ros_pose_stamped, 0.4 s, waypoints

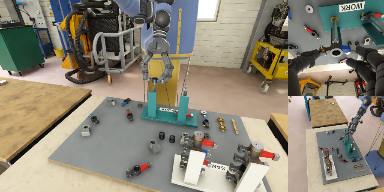R 678 -161 238, 41 -14 -90, 45 89 7, 68, tips 0 -47 176, 15 52 178, -15 35 177. Base. Camera 1342 -215 525, -86 0 -51, 1 100 -1
pose: {position: {x: 0.6782, y: -0.1611, z: 0.2382}, orientation: {x: 0.231, y: 0.948, z: -0.019, w: 0.219}}
gripper: {position: 0.0684}
thumb: {thumb_x: 0.0000, thumb_y: -0.0473, thumb_z: 0.1764}
index: {index_x: 0.0152, index_y: 0.0524, index_z: 0.1781}
middle: {middle_x: -0.0152, middle_y: 0.0348, middle_z: 0.1766}
base: {forward: 0.0000, left: 0.0000, turn_left: 0.000}

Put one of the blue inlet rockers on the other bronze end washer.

pose: {position: {x: 0.6788, y: -0.1608, z: 0.1155}, orientation: {x: 0.232, y: 0.948, z: -0.014, w: 0.217}}
gripper: {position: 0.0536}
thumb: {thumb_x: 0.0000, thumb_y: -0.0331, thumb_z: 0.1744}
index: {index_x: 0.0152, index_y: 0.0322, index_z: 0.1760}
middle: {middle_x: -0.0152, middle_y: 0.0355, middle_z: 0.1763}
base: {forward: 0.0001, left: -0.0001, turn_left: -0.001}
